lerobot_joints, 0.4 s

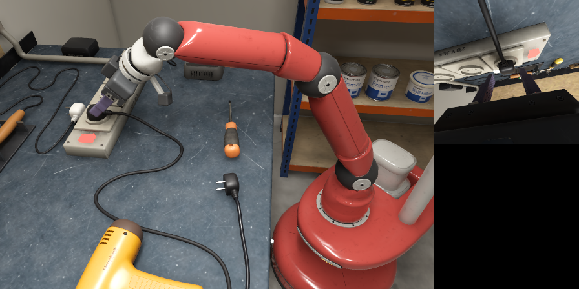R joints 38 22 17 53 -24 63 23, 613 -348 935, 51 -51 -70, 71 71 0, 54. Torso joints 189. Camera 771 291 1386, -42 -58 -70, -80 61 -2
{"j1.pos": 38.0, "j2.pos": 22.2, "j3.pos": 17.1, "j4.pos": 52.9, "j5.pos": -23.6, "j6.pos": 62.8, "j7.pos": 23.1, "grip.pos": 49, "t1.pos": 189.3}

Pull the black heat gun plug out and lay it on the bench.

{"j1.pos": 38.2, "j2.pos": 23.9, "j3.pos": 17.1, "j4.pos": 53.2, "j5.pos": -24.0, "j6.pos": 60.7, "j7.pos": 23.4, "grip.pos": 49, "t1.pos": 188.8}
